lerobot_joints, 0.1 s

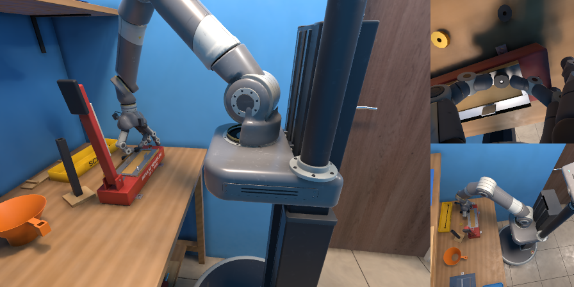R joints 17 40 -14 106 4 42 62, 531 -254 78, 0 0 -100, -40 -92 0, 26, tips 0 -27 157, 30 102 173, 0 22 160, -30 100 174. Torso joints 811. Base. Camera 85 561 511, 11 -90 -43, -99 -12 -1
{"j1.pos": 17.1, "j2.pos": 39.9, "j3.pos": -14.0, "j4.pos": 105.6, "j5.pos": 4.2, "j6.pos": 42.2, "j7.pos": 62.2, "grip.pos": 17, "thumb_x.pos": 0.0, "thumb_y.pos": -27.0, "thumb_z.pos": 157.3, "index_x.pos": 30.3, "index_y.pos": 102.3, "index_z.pos": 173.0, "middle_x.pos": 0.0, "middle_y.pos": 21.9, "middle_z.pos": 159.9, "ring_x.pos": -30.3, "ring_y.pos": 100.1, "ring_z.pos": 174.0, "t1.pos": 810.8, "forward.pos": 0.0, "left.pos": 0.0, "turn_left.pos": 0.0}

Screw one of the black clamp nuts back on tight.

{"j1.pos": 22.4, "j2.pos": 39.3, "j3.pos": -7.4, "j4.pos": 105.4, "j5.pos": -2.7, "j6.pos": 41.6, "j7.pos": 41.2, "grip.pos": 17, "thumb_x.pos": 0.0, "thumb_y.pos": -27.8, "thumb_z.pos": 157.3, "index_x.pos": 30.3, "index_y.pos": 104.4, "index_z.pos": 171.9, "middle_x.pos": 0.0, "middle_y.pos": 22.3, "middle_z.pos": 159.8, "ring_x.pos": -30.3, "ring_y.pos": 102.7, "ring_z.pos": 173.0, "t1.pos": 810.8, "forward.pos": -0.1, "left.pos": 0.0, "turn_left.pos": 0.0}
